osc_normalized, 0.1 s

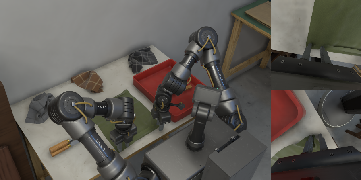R 318 -87 14, 0 0 -100, -93 37 0, 20. L 324 123 14, 0 0 -100, -2 -100 0, 29. Base. Camera -388 659 1212, 56 -46 -69, -61 -79 3

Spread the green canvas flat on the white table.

[0.000, 0.000, 0.000, 0.000, 0.000, 0.000, 0.63, 0.001, 0.016, 0.000, 0.000, 0.000, 0.000, 0.46, 0.000, 0.000, 0.000]
